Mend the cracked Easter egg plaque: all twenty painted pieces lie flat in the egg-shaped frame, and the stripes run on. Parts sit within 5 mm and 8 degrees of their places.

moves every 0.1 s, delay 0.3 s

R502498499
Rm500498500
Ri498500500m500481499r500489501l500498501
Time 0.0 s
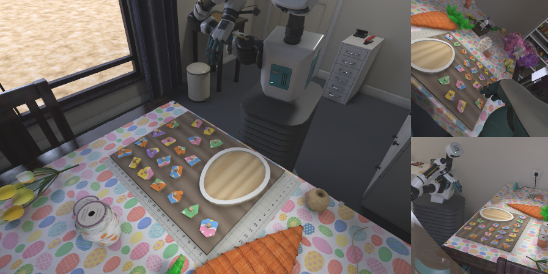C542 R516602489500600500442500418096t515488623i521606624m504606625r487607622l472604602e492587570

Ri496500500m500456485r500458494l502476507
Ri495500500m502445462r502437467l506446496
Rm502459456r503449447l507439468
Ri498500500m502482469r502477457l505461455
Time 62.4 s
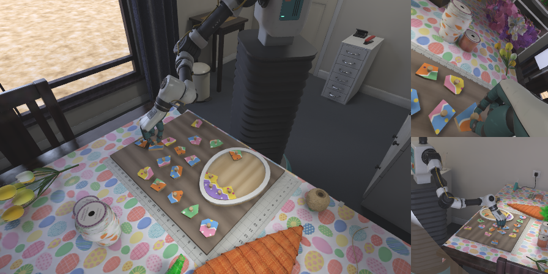C542 R452655416500600500415500447002t515534625i516558626m506544569r490541562l478540556e479604512

R567499495501520499500
R566499495500520500500
R566499495500520500500
R564500495501519500500
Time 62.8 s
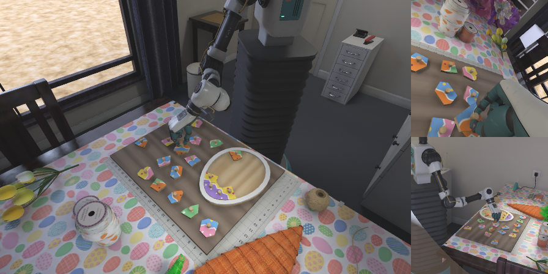C542 R478655414500600500404500473002t515534625i516558626m506544569r490541562l478540556e505620502

R561502496501519500500
R551508497500516500500
R540514498500512500500
R524517499500507500500
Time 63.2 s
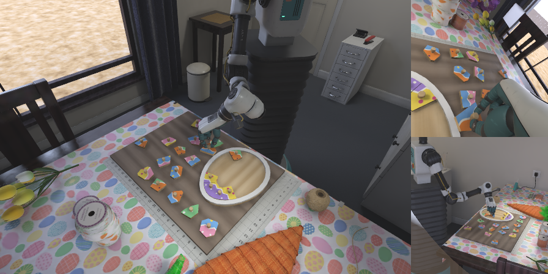C542 R504655411500600500400500501001t515534625i516558626m506544569r490541561l478540556e533624491

R512516500
R503511501500501500500
hold
R500499501
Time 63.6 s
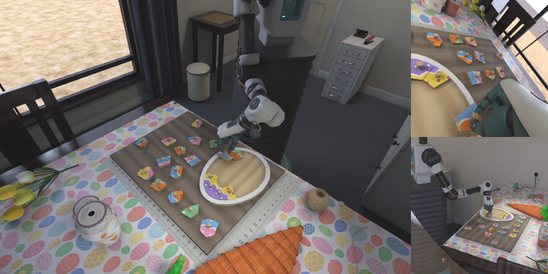C542 R518661410499600500401499516001t515534625i516558626m506544569r490541561l478540556e547622486

hold
Rt502504499
hold
hold
R500499501
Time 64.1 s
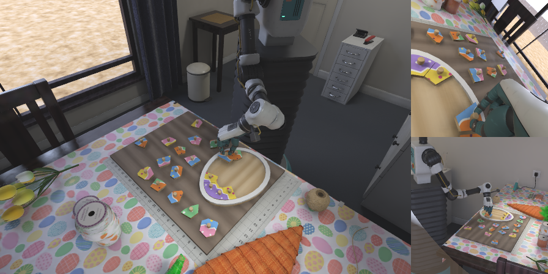C542 R518664410500600500401500516001t515534625i516558626m506544569r490541561l478540556e548622486

hold
hold
hold
R502499502500498500500
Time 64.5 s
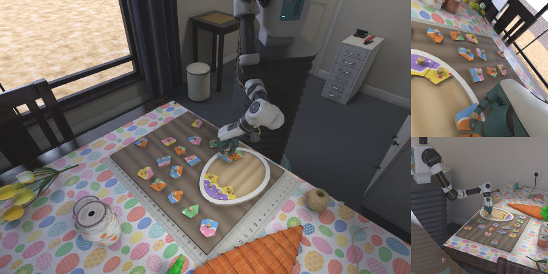C542 R518664410500600500401500516002t516534625i516558626m506544569r490541561l478540556e548622486

R503499503500495501500
R504499503
R503499502500498501500
R502501501
R501504501
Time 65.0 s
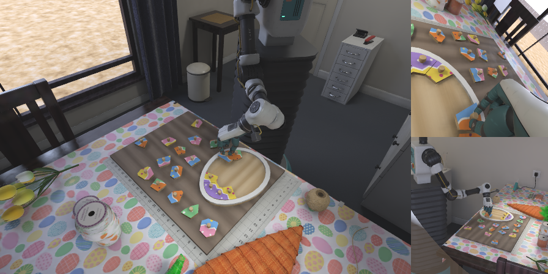C542 R519664411499600501401499512002t516534625i516558626m506544569r490541561l478540556e548623487

R501503502
R501502502t499505499
R501500503
R501500503t499503499i500497499
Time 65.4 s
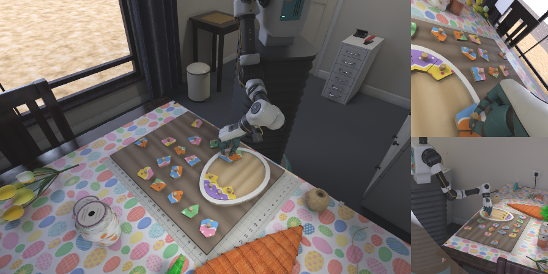C542 R519666411499600501401498511002t516534625i516558626m506544569r490541561l478540556e548623488

R501501503t501501500i500499500
R501501502t501499500i500501500
Rt501497500i500503500
R501499501t501495500i500505500
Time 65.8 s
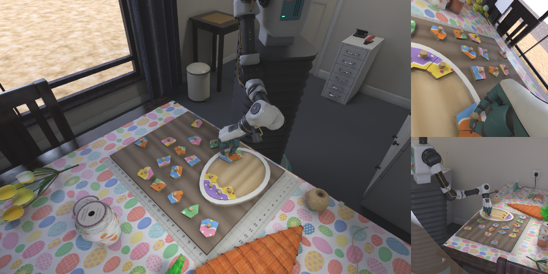C542 R519666412499600501401498511002t515534625i516558626m506544569r490541561l478540556e548623489

Rt500493499i499508499m500500502r500500502l500500501
Rt499496499i499506499l500500502
Ri499503500m500500502r500500502
Rt499501500m500500502r500500502
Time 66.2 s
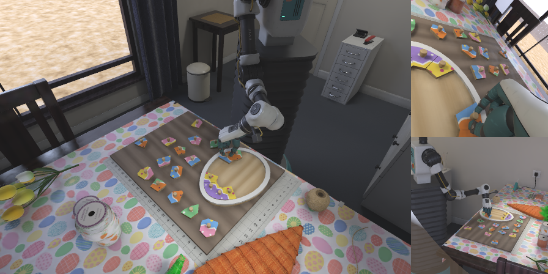C542 R519667412499600501401498511007t517530625i516562626m506544569r490541561l478540556e548623489

R500494501m500500502l501500501
R500486501r500500502
R496479507500499500500m500500502r500499501l500499501
R490477519500498500500r500499501l500499501
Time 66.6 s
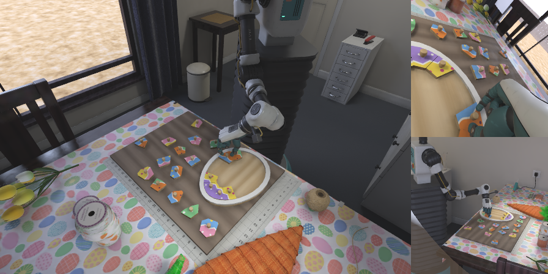C542 R519667412499600501401498511012t516528624i515566626m506544572r490541564l478540558e549623489

R482481534500496500500
R475487545500495500500
R472493551500495500500
R470497554500495500500
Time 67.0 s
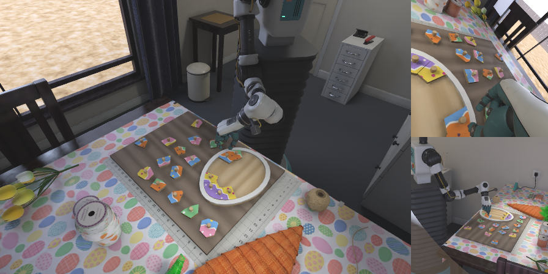C542 R516660416499600501400499510012t515528624i515566626m507544574r490540566l478539559e547624491

R470498555500495500500
R470498554500495500500
R471499552500495500500
R472500549500495500500
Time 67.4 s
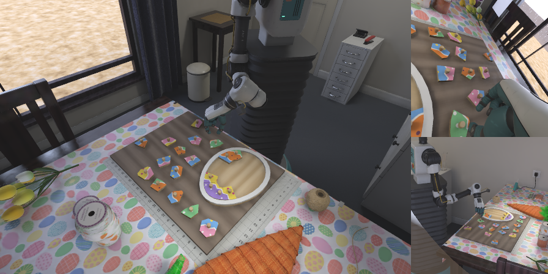C542 R505658437499600500400499502012t515528624i515566626m507544574r490540566l478539559e537630511

R475504544501496499500
R481508536501497499500
R487512525500497500500
R493513515
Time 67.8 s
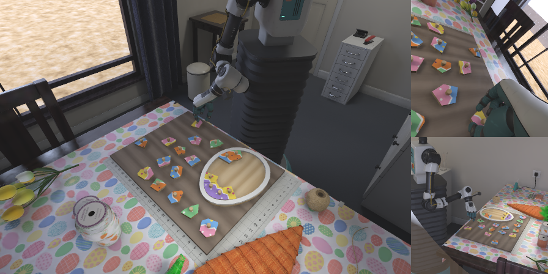C542 R493658458500600499400500495012t515528624i515566626m507544574r490540566l478539559e518627535

R497511507
hold
hold
hold
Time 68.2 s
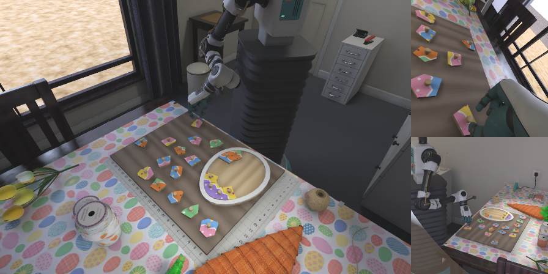C542 R488663467500600499400500492012t515528624i515566626m507544574r490540566l478539559e505618549

hold
hold
R501499498
R502499497
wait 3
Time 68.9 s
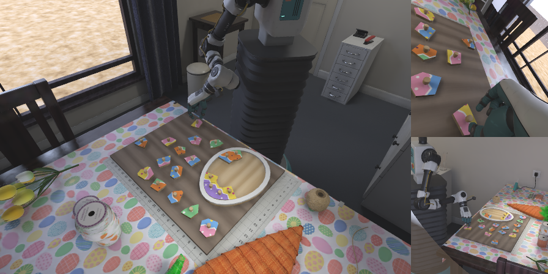C542 R488664467500600500400500492012t515528624i515566626m507544574r490540566l478539559e505618550

R501504500
R501509501i500497499
R501511501t500503499i501494498m500500499r500500499l501500499
R501509500t500504500i501494500m499500500r500500501l501500500
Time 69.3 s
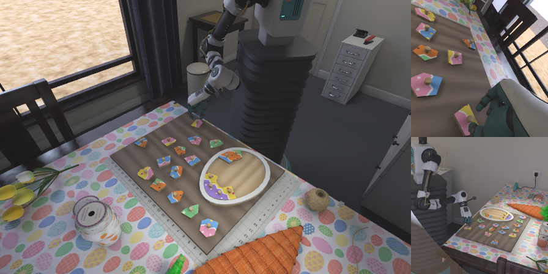C542 R488664467500600499400500492012t515528624i515566626m507544574r490540566l478539559e506618550

R501507499
R501505498t500503501i500498501r500500501
Rt499503500i500495500
Rt499504500i500494500
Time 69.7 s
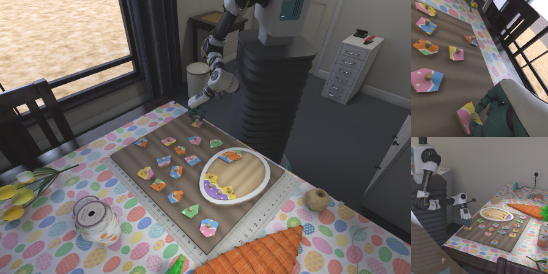C542 R488668467500600500400500492006t516531624i516561625m506544574r490540566l479539559e508619550

Ri500497500
Rt501504499i501495498m501500499r500500499l500500499
Rm501500497r500500497l500500498
R502494500i501496498
